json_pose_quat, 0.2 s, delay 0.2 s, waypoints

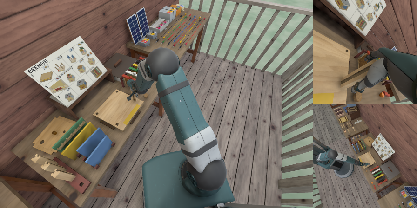R 654 226 135, 23 1 -97, 88 42 22, 90, tips 15 -6 124, 22 99 126, 4 99 125. Base. Head -9 55. Camera 11 162 870, 56 -9 -82, -16 -99 0
{"arm": {"position": [0.654, 0.226, 0.135], "rotation": [0.097, 0.534, 0.837, 0.067], "gripper": 0.090, "thumb": [0.015, -0.006, 0.124], "index": [0.022, 0.099, 0.126], "middle": [0.004, 0.099, 0.125]}, "base": [0.000, 0.000, 0.000], "head": [-0.158, 0.965]}

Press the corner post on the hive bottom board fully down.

{"arm": {"position": [0.656, 0.229, 0.107], "rotation": [0.075, 0.567, 0.815, 0.093], "gripper": 0.089, "index": [0.022, 0.099, 0.125], "middle": [0.004, 0.099, 0.126]}, "base": [0.000, 0.000, -0.001]}
